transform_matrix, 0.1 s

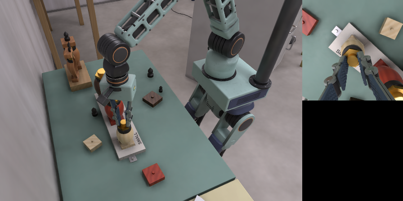R 513 126 1055, 0 0 -100, 84 -55 0, 22. Base. Camera 633 652 1673, -28 -65 -70, -92 40 0
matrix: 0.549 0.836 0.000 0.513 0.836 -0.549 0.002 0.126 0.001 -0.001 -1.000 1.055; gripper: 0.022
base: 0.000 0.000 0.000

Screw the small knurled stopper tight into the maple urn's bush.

matrix: 0.877 0.480 0.001 0.514 0.480 -0.877 0.002 0.127 0.001 -0.001 -1.000 1.055; gripper: 0.019
